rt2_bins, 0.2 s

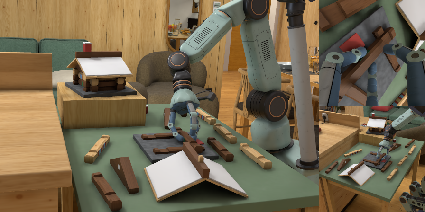R 341 280 41, -6 65 -76, 78 51 37, 34, tips 0 -20 148, 28 16 147, -20 12 148. Base. Camera 585 1418 426, -13 -96 -25, -99 12 6

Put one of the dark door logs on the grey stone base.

0 128 128 129 128 128 128 183 128 124 127 131 130 129 125 130 128 128 128 128
